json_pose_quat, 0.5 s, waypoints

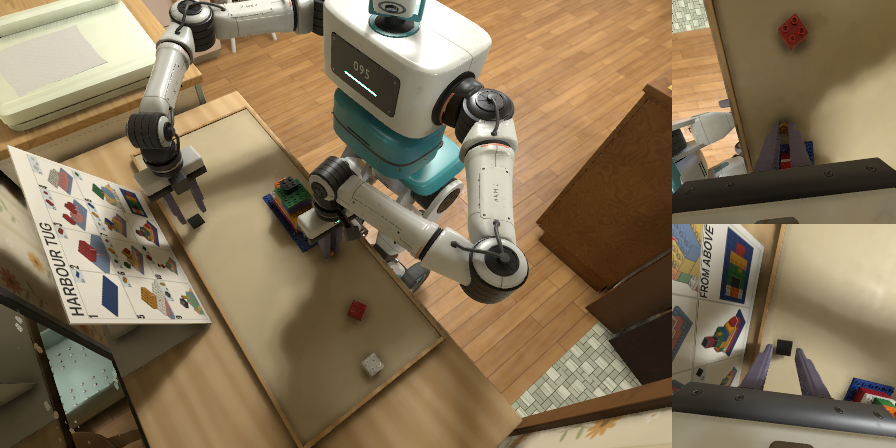R 558 -115 53, 0 0 -100, -100 -3 0, 42. L 359 161 33, -1 0 -100, 100 -6 -1, 14. Base. Camera 638 489 816, -36 -40 -84, -77 64 2
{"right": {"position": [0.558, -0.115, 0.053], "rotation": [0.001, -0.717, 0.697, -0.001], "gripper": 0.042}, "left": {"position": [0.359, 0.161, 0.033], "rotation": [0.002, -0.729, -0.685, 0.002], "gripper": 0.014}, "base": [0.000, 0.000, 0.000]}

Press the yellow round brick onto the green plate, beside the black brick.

{"left": {"position": [0.359, 0.134, 0.095], "gripper": 0.000}}
